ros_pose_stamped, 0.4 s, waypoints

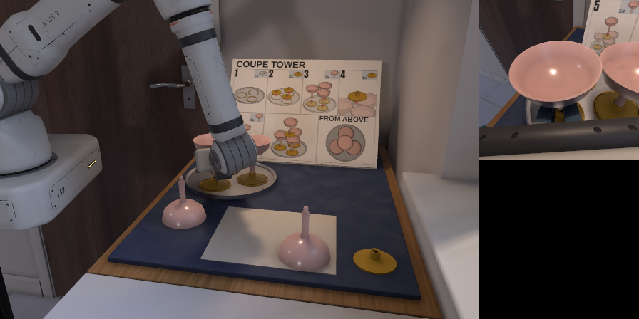R 461 132 76, -29 86 -43, 95 32 0, 11. Camera 582 -761 422, -6 93 -35, 100 6 -2
pose: {position: {x: 0.4614, y: 0.1320, z: 0.0759}, orientation: {x: -0.492, y: -0.686, z: -0.312, w: 0.436}}
gripper: {position: 0.0108}

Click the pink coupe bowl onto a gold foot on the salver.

pose: {position: {x: 0.4613, y: 0.1320, z: 0.0619}, orientation: {x: -0.493, y: -0.687, z: -0.311, w: 0.434}}
gripper: {position: 0.0077}
